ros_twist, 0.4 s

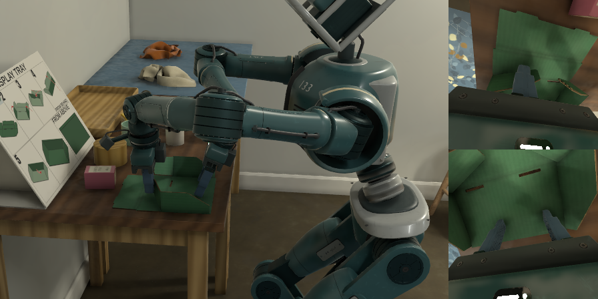R 357 59 17, 37 0 -93, -2 -100 0, 70. L 474 126 37, -4 -16 -99, -1 -99 16, 0. Base. Camera 252 1434 668, 3 -93 -37, -100 -5 3

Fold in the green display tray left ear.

right_twist: {linear: {x: 0.000, y: 0.000, z: 0.000}, angular: {x: 0.00, y: 0.00, z: 0.00}}
right_gripper: {position: 0.070}
left_twist: {linear: {x: -0.107, y: -0.002, z: 0.002}, angular: {x: 0.34, y: 0.28, z: -0.03}}
left_gripper: {position: 0.000}
cmd_vel: {linear: {x: 0.000, y: 0.000}, angular: {z: 0.000}}
